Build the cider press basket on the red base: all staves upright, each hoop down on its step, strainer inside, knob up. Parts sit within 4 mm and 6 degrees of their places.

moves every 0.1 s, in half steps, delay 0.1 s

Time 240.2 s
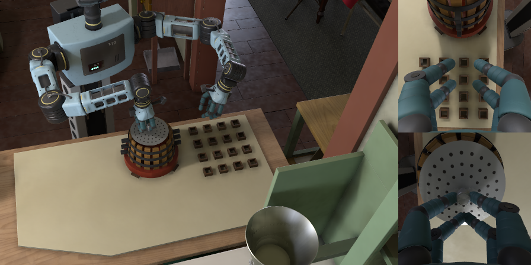C549 R471845550506600502544500410012t518484629i519513630m481505630r481496630e394807535 L530846573460591487473502596026t518521631i519479631m481479631r481521631e531807653

hold
R497502501501500498500
hold
hold
hold
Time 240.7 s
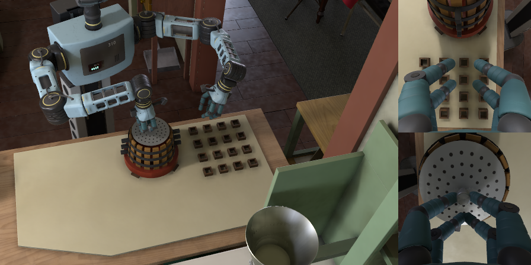C549 R472848551506600503544500410012t518484629i519513630m481505630r481496630e394808535 L530846573460591487473502596026t518521631i519479631m481479631r481521631e531807654

R497502501498500496500
R497506501496500495500
R497510501496500495500t501527486i500459468
R497512501
R497512501
R497512501
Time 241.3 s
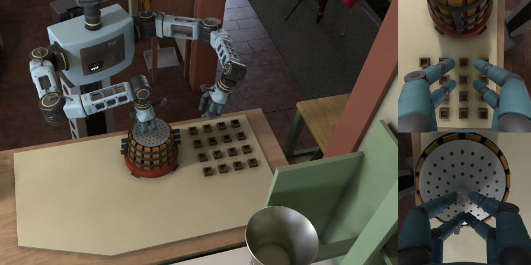C549 R472850551508600501544497410012t519484629i519513630m481505630r481496630e393809535 L530846573460591487473502596026t518521631i519479631m481479631r481521631e531807654

hold
hold
hold
hold
R497516501
R496534500
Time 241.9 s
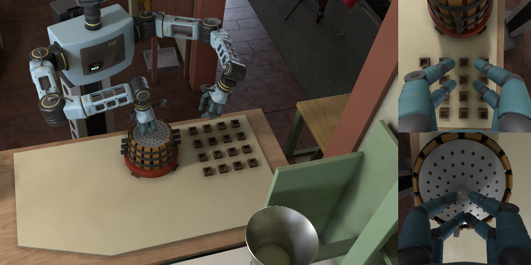C549 R472851551508600501544497410012t519484629i519513630m481505630r481496630e393810535 L530846573460591487473502596026t518521631i519479631m481479631r481521631e531807654

R496554500
R496564500
R497570501
R496574502
R496574502
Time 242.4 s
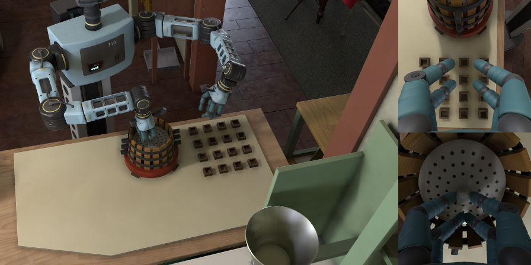C549 R472863551508600501544497410012t519484629i519513630m481505630r481496630e392814534 L530846573460591487473502596026t518521631i519479631m481479631r481521631e531807654

R496572502
R497560501
R497546501
R497530501
R497518501
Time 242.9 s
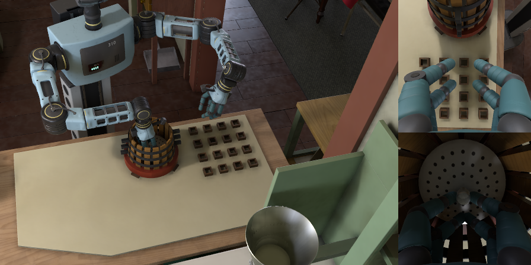C549 R472877551508600501544497410012t519484629i519513630m481505630r481496630e392821534 L530846573460591487473502596026t518521631i519479631m481479631r481521631e531807654

hold
hold
hold
R497500501t499521491i501466478m500470478r500530478 Lt500507501i500494500m500493500r500507500
Rt500507497i500487494m500488494r500512494 Lt500519501i500482500m500482500r500519500
Rt500499500i500501500m500501500r500499500 Lt500529500i500471500m500471500r500530500
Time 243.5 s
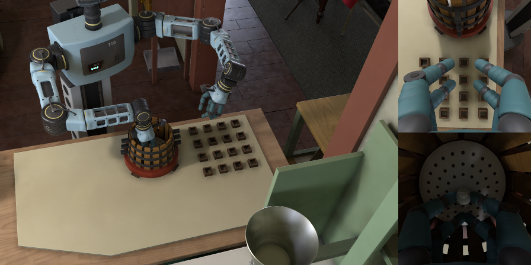C549 R472878551509600501544497410013t519484629i519513630m481505630r481495630e392822534 L530846573460591487473502596032t518524631i519476631m481476631r481524631e531807654

Rt500497500i500503500m500503500r500497500 Lt500525500i500473500m500473500r500527500
Rt500496500i500505500m500505500r500495500 Lt500516499i500482499
Rt500492501i500507500m500513500r500486500
Rt500492501i500507500m500513500
Rt500498501i500504501m500511501r500489501 Lm500499500r500501500
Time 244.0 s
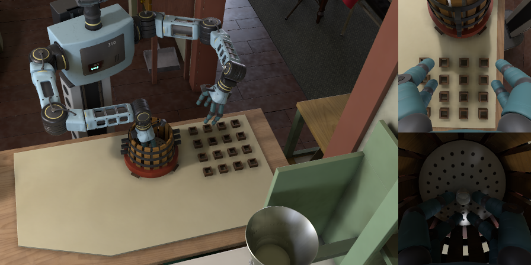C549 R472879551509600501544497410026t519477630i519519630m481513630r481486630e392822534 L530846573460591487473502596089t518553631i519448631m481448631r481552631e531807653

R496494502t500503501
R496476502
R497450501t500502500m500502500r500498500
R497414501
R497384501t500495500i500506500m500506500r500494500
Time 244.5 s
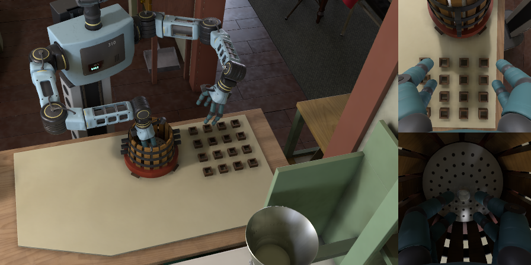C549 R472874551509600501544497410028t519478631i519522631m481522631r481478631e392821534 L530846573460591487473502596090t518553631i519447631m481447631r481553631e531807653

R495366501t500483500i500518500m500518500r500482500
R488362497t500472500i500529500m500529500r500471500
R459380487t500474500i500526500m500526500r500474500
R427406473
R395438461i500508499
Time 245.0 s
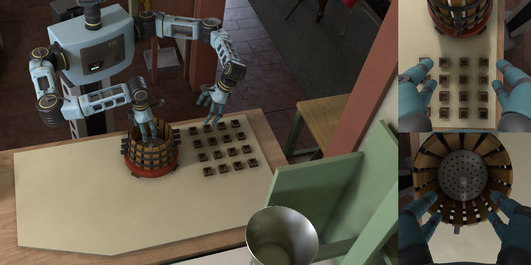C549 R469849550509600501544497410081t519450631i519548632m481548632r481452632e391810534 L530846573459590487473502596090t518553631i519447631m481447631r481553631e531807653

R375464452
R365480449
R363486449
R364488450
R370488453e374502514
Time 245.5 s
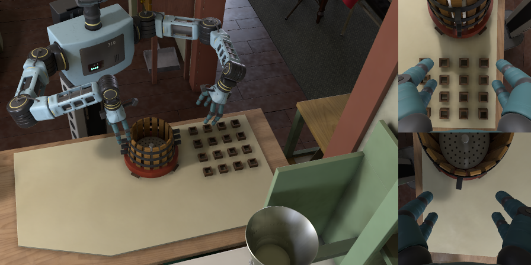C549 R444841540510600501544496410090t519447631i519553631m481552631r481448631e369808530 L530846573460590487473502596090t518553631i519447631m481447631r481553631e531807653

R389490460
R413492470
R447496483
R475498492
hold
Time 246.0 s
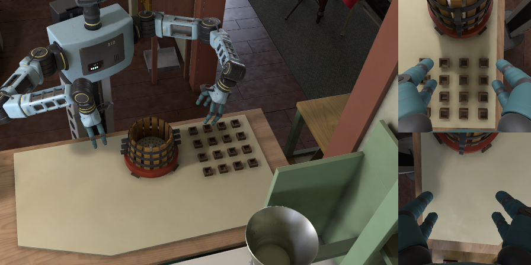C549 R425839533509600501544497410090t519447631i519553631m481552631r481448631e348809533 L530846573460591487473502596090t518553631i519447631m481447631r481553631e531807653

R497500501499500502500
hold
hold
hold
hold
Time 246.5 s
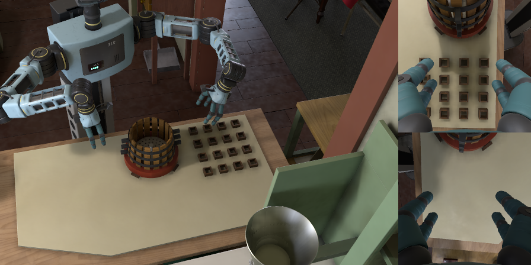C549 R425840533509600501544497410090t519447631i519553631m481552631r481448631e347809534 L530846573460591487473502596090t518553631i519447631m481447631r481553631e531807653

hold
hold
hold
hold
hold
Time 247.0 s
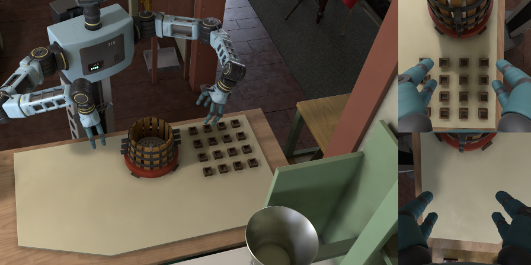C549 R425840533509600501544497410090t519447631i519553631m481552631r481448631e347809534 L530846573460591487473502596090t518553631i519447631m481447631r481553631e531807653

done
